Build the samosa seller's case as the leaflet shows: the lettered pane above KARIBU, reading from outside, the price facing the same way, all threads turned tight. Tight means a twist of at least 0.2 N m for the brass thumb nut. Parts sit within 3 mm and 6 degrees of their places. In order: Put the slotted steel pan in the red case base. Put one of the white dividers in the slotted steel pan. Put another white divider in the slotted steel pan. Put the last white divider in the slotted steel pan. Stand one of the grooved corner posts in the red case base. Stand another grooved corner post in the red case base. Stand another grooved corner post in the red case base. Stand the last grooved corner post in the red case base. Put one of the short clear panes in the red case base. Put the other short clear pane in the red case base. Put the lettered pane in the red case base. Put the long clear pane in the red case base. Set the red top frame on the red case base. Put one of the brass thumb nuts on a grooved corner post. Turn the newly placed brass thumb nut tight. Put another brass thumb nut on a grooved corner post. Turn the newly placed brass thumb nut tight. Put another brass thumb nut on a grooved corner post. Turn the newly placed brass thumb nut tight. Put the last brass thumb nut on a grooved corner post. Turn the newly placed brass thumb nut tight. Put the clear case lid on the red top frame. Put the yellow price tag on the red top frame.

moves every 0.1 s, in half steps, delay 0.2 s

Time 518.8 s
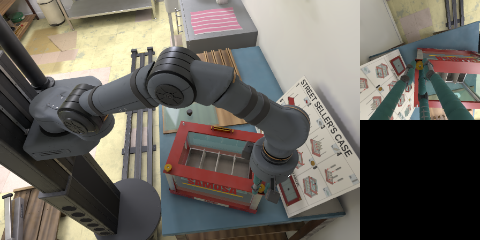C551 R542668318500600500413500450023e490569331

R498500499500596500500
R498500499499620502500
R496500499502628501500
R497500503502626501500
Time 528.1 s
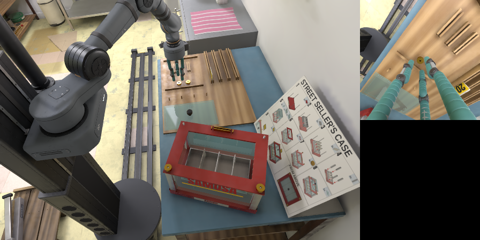C551 R475701489500600500500500600036e454583456

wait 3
R500518500
R501534498503500500500
R503538500
R503530500
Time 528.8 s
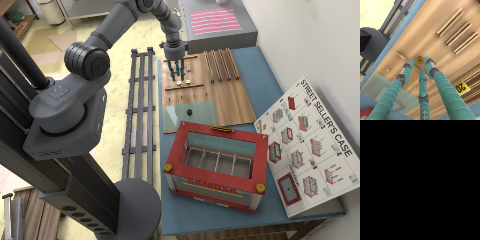C551 R475702489500600500500500600036e454585457

R500526500500500500500
R499522502
R499514502
hold
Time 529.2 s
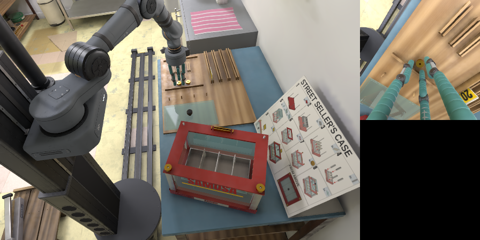C551 R476710488500600500500500600036e455590457

R500500500
R500500500500500500463
hold
hold
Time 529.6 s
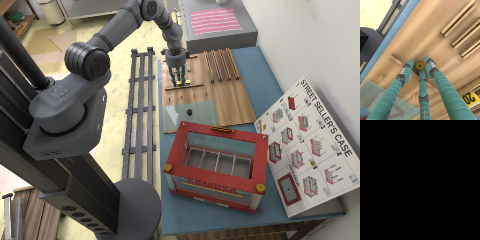C551 R476712489500600500500500600036e455592458

hold
hold
hold
hold
